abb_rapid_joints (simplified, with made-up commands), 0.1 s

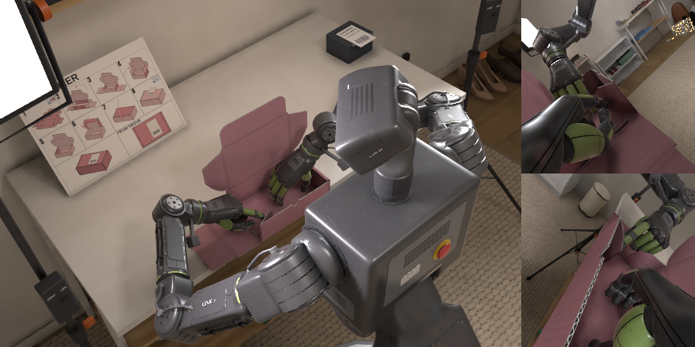R joints 53 47 -70 110 75 -53 -32, 423 -91 818, 16 0 -99, 10 100 1, 61, tips 15 10 124, 21 88 125, 4 83 125, -13 85 122, -27 87 109. L joints 39 31 -44 81 104 -81 -79, 424 77 812, -11 -36 -93, 26 89 -37, 0, tips 32 -78 94, 28 -111 121, 6 -40 64, -9 -38 58, -22 -37 54. Torso joints 392. Base. Camera -431 566 2017, 58 -38 -72, -62 -78 -9
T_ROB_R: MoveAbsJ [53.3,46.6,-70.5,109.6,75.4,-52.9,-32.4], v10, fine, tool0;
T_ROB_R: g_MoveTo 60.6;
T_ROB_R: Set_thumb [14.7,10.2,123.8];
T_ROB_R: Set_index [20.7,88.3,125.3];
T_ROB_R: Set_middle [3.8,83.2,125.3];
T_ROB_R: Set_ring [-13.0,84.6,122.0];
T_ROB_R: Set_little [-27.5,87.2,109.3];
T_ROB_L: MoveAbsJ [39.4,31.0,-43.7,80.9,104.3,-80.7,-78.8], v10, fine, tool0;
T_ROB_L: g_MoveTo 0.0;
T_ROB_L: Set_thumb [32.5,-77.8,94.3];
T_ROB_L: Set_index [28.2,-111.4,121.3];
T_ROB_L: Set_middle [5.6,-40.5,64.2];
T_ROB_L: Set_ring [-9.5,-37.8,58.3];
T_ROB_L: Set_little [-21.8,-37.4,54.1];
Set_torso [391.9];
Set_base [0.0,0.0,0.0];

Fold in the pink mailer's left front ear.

T_ROB_R: MoveAbsJ [52.2,46.6,-71.0,108.4,75.5,-52.0,-34.0], v100, fine, tool0;
T_ROB_R: g_MoveTo 45.9;
T_ROB_R: Set_thumb [14.7,13.2,124.8];
T_ROB_R: Set_index [21.4,83.5,125.5];
T_ROB_R: Set_middle [3.8,83.0,124.6];
T_ROB_R: Set_ring [-12.9,84.8,122.0];
T_ROB_R: Set_little [-27.4,87.1,109.3];
T_ROB_L: MoveAbsJ [30.9,39.6,-38.1,91.7,102.3,-68.4,-69.3], v500, fine, tool0;
T_ROB_L: Set_index [29.1,-111.1,121.3];
T_ROB_L: Set_middle [5.7,-40.5,64.2];
T_ROB_L: Set_ring [-9.5,-37.9,58.2];
T_ROB_L: Set_little [-21.7,-37.5,54.1];
Set_base [0.0,0.1,0.0];
